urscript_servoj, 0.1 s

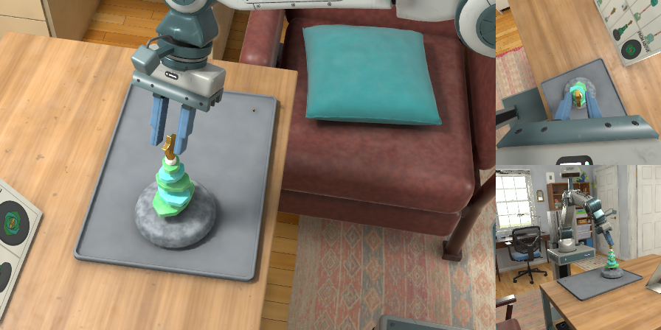R joints 11 41 7 65 19 72 93, 701 -1 1075, 10 37 -92, 97 -26 0, 26. Torso joints 520. Camera 526 542 1747, 7 -61 -79, -98 -17 4
servoj([0.1973, 0.7119, 0.1198, 1.1295, 0.3231, 1.2555, 1.6314])
rq_move(196)
set_torso([0.520])

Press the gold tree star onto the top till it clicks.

servoj([0.2032, 0.6999, 0.1171, 1.1040, 0.3225, 1.2937, 1.6367])
